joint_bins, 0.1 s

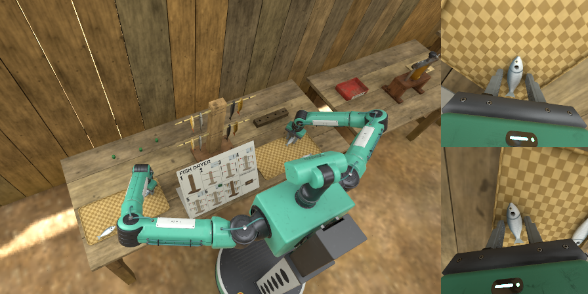R joints 97 67 -124 107 -96 63 107, 507 -416 20, 0 0 -100, -92 -39 0, 39. L joints 95 65 -122 91 -88 63 150, 565 483 19, 0 -1 -100, 82 57 -1, 45. Torso joints 592. Base. Camera -146 547 1481, 45 -31 -84, -46 -88 8

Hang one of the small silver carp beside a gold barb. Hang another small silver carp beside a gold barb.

128 128 128 128 128 128 128 91 128 128 128 128 128 128 128 105 128 128 128 128
